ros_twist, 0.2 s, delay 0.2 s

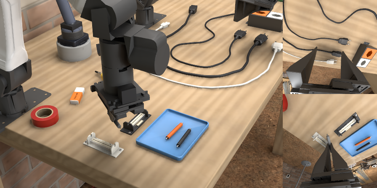R 336 -264 62, 3 -2 -100, 53 85 0, 7. L 398 296 104, -11 1 -99, -2 100 1, 75. Camera 757 -800 558, -46 70 -55, 85 53 -2

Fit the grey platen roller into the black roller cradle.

right_twist: {linear: {x: 0.002, y: 0.046, z: 0.012}, angular: {x: -0.04, y: -0.06, z: -0.69}}
right_gripper: {position: 0.000}
left_twist: {linear: {x: 0.000, y: 0.000, z: 0.000}, angular: {x: 0.00, y: 0.00, z: 0.00}}
left_gripper: {position: 0.075}
